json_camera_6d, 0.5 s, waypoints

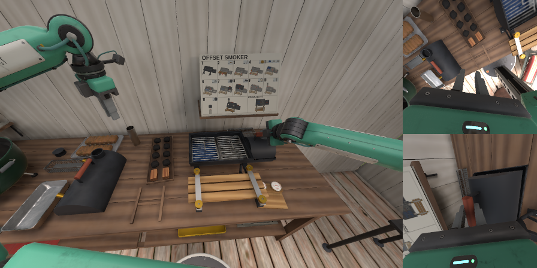R 315 2 684, -6 7 100, 6 100 -7, 22. L -291 -65 438, -1 76 65, 81 39 -44, 24. Base. Head 6 41. Camera 675, 0 -75 -66
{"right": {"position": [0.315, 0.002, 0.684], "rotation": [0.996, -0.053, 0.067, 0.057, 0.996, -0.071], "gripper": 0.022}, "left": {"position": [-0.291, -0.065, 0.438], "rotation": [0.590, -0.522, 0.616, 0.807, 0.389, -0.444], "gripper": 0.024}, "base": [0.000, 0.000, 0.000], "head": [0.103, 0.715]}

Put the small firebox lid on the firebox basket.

{"right": {"position": [0.315, 0.008, 0.688], "rotation": [0.996, -0.049, 0.070, 0.054, 0.996, -0.068], "gripper": 0.000}, "left": {"position": [-0.291, -0.065, 0.437], "rotation": [0.590, -0.523, 0.616, 0.807, 0.389, -0.444], "gripper": 0.024}, "base": [0.000, 0.000, 0.000], "head": [0.102, 0.716]}
